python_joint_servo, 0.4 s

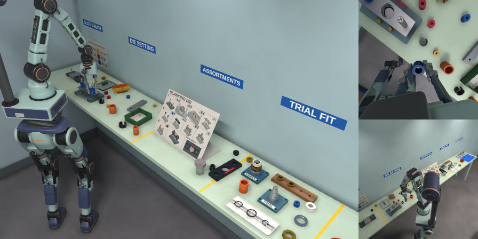R joints 33 16 -2 137 1 26 -52, 298 -185 134, 1 -1 -100, 28 -96 1, 33. Torso joints 420. Base. Camera -1500 -968 1089, 84 10 -53, 11 -99 0
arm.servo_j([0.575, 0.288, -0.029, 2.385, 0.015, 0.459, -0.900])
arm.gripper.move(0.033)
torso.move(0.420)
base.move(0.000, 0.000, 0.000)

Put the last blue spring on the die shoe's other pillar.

arm.servo_j([0.407, 0.291, -0.055, 2.225, 0.034, 0.622, -0.511])
arm.gripper.move(0.001)
